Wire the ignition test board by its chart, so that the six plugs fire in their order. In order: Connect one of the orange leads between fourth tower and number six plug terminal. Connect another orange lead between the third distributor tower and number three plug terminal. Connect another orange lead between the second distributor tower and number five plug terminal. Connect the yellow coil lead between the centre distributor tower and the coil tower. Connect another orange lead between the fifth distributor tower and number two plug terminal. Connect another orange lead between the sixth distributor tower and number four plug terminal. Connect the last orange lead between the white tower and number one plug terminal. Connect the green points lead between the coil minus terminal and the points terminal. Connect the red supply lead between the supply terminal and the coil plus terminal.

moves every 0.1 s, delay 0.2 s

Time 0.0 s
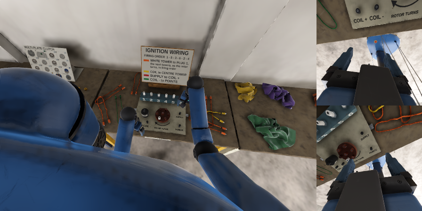C558 R546671350500600500590500456094e550636274 L464691319500600500590500456094e453649241 E526559

hold
E489497
E464491
E434483
E413478
E413478
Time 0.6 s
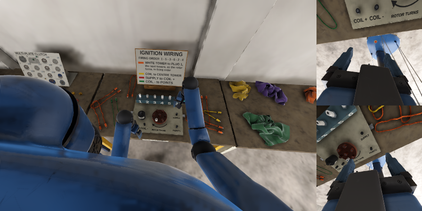C557 R536672353500600500593500463094e547637278 L457691315500600500593500463094e453650237 E521557

E435484
hold
hold
hold
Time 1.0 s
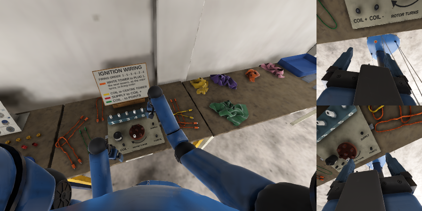C552 R493673357500600500600500497094e529638290 L432693295500600500600500497094e454651220 E502552

hold
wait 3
B502497503
B507489510
B514478520
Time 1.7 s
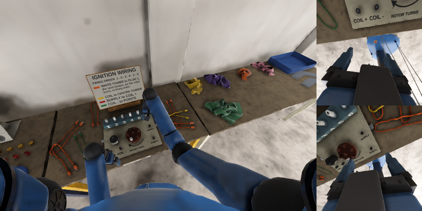C552 R490673357500600500600500500094e527638291 L430693293500600500600500500094e455651219 E500552

B521468529
B526460536
B531455542
B534451547
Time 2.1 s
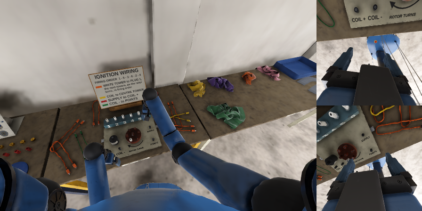C552 R490673357501600500600499500094e530638294 L431693293500600501600500500094e459651220 E500552

B535449549
B534449548
B533452545
B529457541
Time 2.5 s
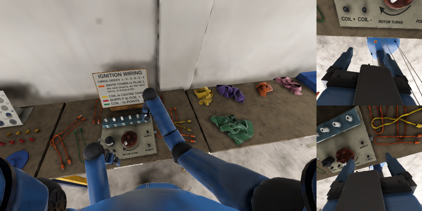C552 R489673357500600500600500500094e528638293 L430693293500600500600500500094e457651219 E500552

B524464534
B518473526
B511483517
hold
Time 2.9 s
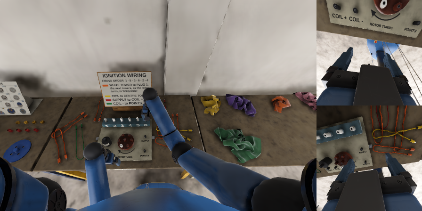C552 R489673357500600500600500500094e526638291 L429692292500600500600500500094e454651218 E500552

hold
hold
hold
hold
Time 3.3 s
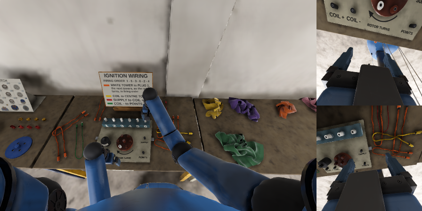C552 R489673357500600500600500500094e527638290 L430693292500600500600500500094e454651218 E500552

hold
hold
hold
hold
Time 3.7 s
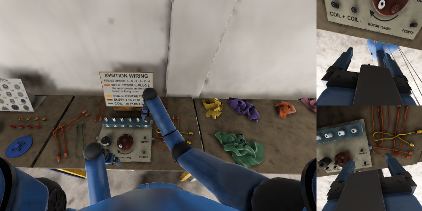C552 R489673357500600500600500500094e527638291 L430693293500600500600500500094e454651218 E500552

hold
R511504495505506502460 L514503501501506498460
R524510491509512503460 L530506504502513497460
R535515486508520501460 L542507506503520495460
